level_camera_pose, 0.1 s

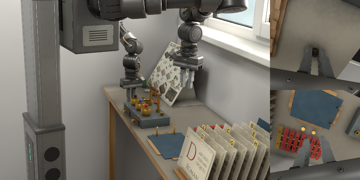R 217 448 1498, 0 100 0, -77 0 64, 22. L -5 686 1986, 0 100 0, -89 0 -45, 13. Base. Camera 701, 1 30 95, 100 -3 0
R554612625500600500423500564022 L499671746500600500411500455013 B500500500

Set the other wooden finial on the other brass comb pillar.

L499670746500600500411500455007
